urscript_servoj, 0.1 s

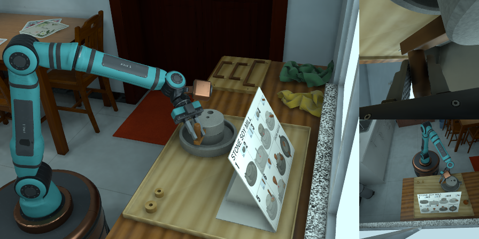R joints -31 7 107 -61 58 100, 756 227 905, 65 -47 -59, 60 80 2, 23. Camera 1247 -832 1759, -39 73 -56, 90 43 -7
servoj([-0.5438, 0.1265, 1.8660, -1.0649, 1.0086, 1.7390])
rq_move(201)

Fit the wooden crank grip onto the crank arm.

servoj([-0.5434, 0.1279, 1.8652, -1.0649, 1.0088, 1.7380])
rq_move(147)
